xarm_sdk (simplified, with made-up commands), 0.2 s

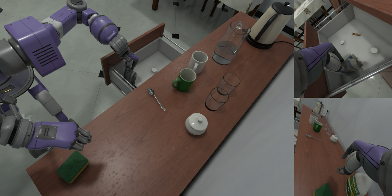R 509 99 1033, 17 20 -97, 62 74 26, 21, tips 15 22 124, 15 73 125, 7 43 74, -10 40 66. L 235 539 762, 2 -24 -97, 0 -97 24, 0, tips 13 -37 125, 17 -53 126, 6 -45 63, -10 -43 56. Camera 728 101 1545, -32 41 -85, 70 71 8
right.set_servo_cartesian([509.1, 99.2, 1032.8, 164.9, 0.2, 140.1])
right.set_gripper_position(189)
right.move_thumb(14.9, 21.6, 124.2)
right.move_index(15.1, 72.6, 125.2)
right.move_middle(6.7, 43.2, 74.2)
right.move_ring(-9.9, 40.5, 65.7)
left.set_servo_cartesian([235.2, 538.6, 762.4, 166.2, -0.9, 0.1])
left.set_gripper_position(0)
left.move_thumb(13.3, -37.0, 125.3)
left.move_index(17.1, -53.3, 126.2)
left.move_middle(6.4, -44.9, 62.5)
left.move_ring(-10.4, -43.0, 55.6)

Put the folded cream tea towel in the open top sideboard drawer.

right.set_servo_cartesian([509.2, 99.3, 1032.8, 164.9, 0.2, 140.1])
right.set_gripper_position(190)
right.move_thumb(14.8, 21.7, 124.2)
right.move_index(14.9, 72.4, 124.8)
right.move_middle(6.6, 44.0, 73.6)
right.move_ring(-9.9, 40.4, 65.8)
left.set_servo_cartesian([235.2, 550.5, 751.4, 162.9, -1.4, 0.2])
left.set_gripper_position(2)
left.move_thumb(16.0, -55.7, 118.6)
left.move_index(19.2, -36.3, 119.4)
left.move_middle(6.4, -44.7, 63.2)
left.move_ring(-10.3, -42.5, 56.2)
